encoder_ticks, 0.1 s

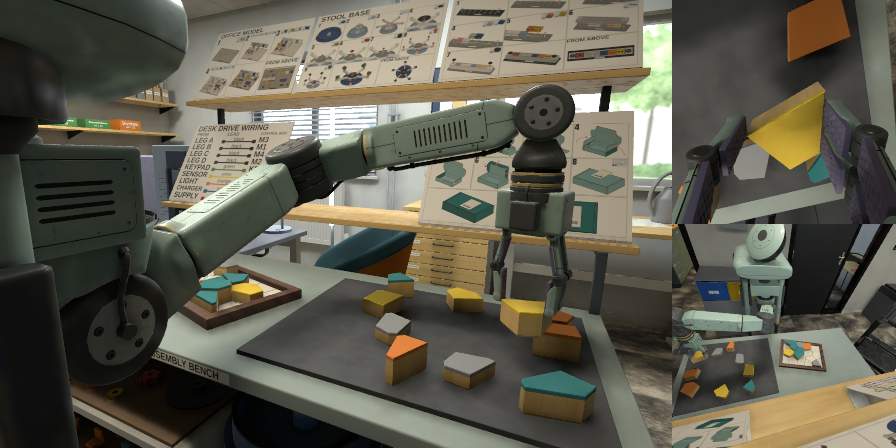R joints 2 113 81 84 69 100 -74, 591 -400 118, 1 -1 -100, -27 -96 1, 58. Torso joints 582. Base. Camera 11 -396 310, 87 45 -18, 46 -89 1
2071,3330,2969,3001,2828,3188,1209,58,582,0,0,2048

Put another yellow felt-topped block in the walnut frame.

1971,3319,2918,3102,2811,3203,1319,49,582,0,0,2048
